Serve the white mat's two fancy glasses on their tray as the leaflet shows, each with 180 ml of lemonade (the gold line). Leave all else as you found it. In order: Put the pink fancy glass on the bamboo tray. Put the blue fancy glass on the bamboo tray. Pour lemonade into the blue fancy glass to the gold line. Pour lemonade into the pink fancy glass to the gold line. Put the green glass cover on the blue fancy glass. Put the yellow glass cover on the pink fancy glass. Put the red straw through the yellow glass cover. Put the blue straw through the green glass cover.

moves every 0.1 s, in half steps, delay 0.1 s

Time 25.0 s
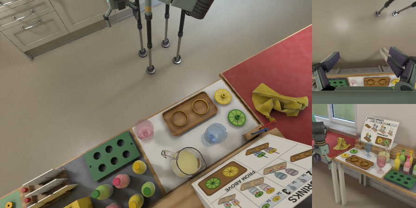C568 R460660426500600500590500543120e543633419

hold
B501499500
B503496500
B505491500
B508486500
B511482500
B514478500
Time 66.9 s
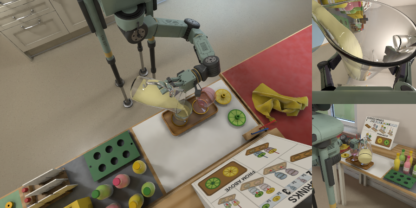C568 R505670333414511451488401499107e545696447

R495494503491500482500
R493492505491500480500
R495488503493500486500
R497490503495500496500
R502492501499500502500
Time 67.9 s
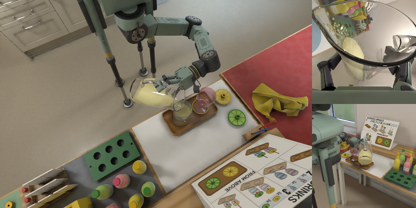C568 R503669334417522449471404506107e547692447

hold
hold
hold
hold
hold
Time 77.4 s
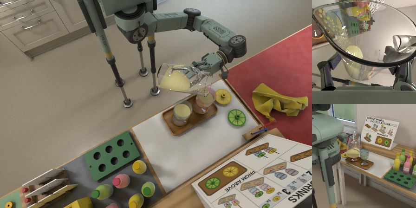C568 R532667349417524450476403494107e546686455

hold
hold
hold
hold
hold
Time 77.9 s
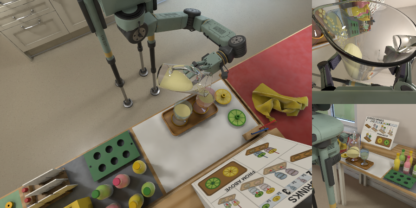C568 R532667349417524450476403494107e546686455

hold
hold
hold
hold
hold
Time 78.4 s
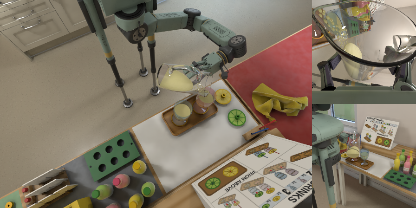C568 R532667349417524450476403494107e546686455

hold
hold
hold
hold
hold
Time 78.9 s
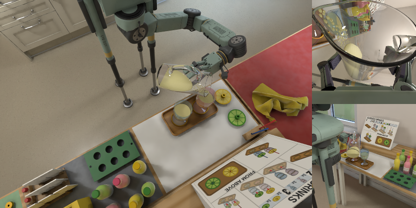C568 R532667349417524450476403494107e546686455

hold
R503492497499500502500
R505484494497500497500
R509472489492502494500
R514462486489502488500
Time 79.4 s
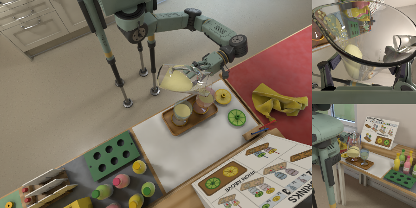C568 R533665348418526449473404495107e547685454

R521452478483504483500
R523442472479504478500
R524438468478504477500
R525440464478502477500
R522454451479502475500
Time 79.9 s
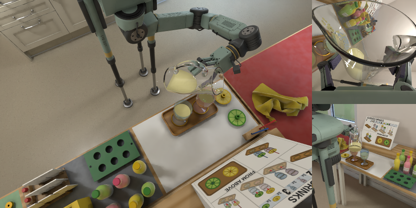C568 R539652341422535448452413513107e553676446

R521472437482502475500
R517490420483500473500
R516502409485498472500
R514508405485498472500
R512512404486498470500
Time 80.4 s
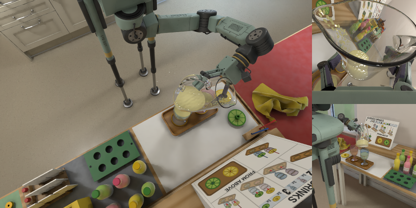C568 R544649321433547442430433527107e560667432

R508520400486498470500
R502528403486498470500
R494538404486498473500
R486546410488498474500
R478556420489498478500
